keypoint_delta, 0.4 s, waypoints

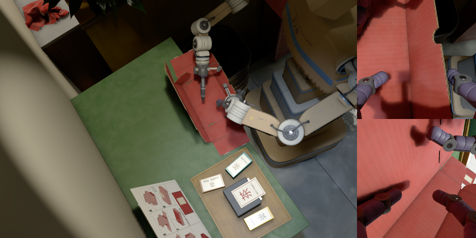R -123 1654 698, -6 58 -81, 10 -81 -58, 39, tips 0 -27 145, 0 29 147. L -5 1647 687, -11 82 57, 92 -14 37, 75, tips 0 46 146, 0 -45 147. Base. Camera 2549, -13 93 33, 99 14 0

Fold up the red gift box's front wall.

R501511503499526519504478482t500469501i500500500 L470511487503499501495500497t500500500i500500500 B500500500
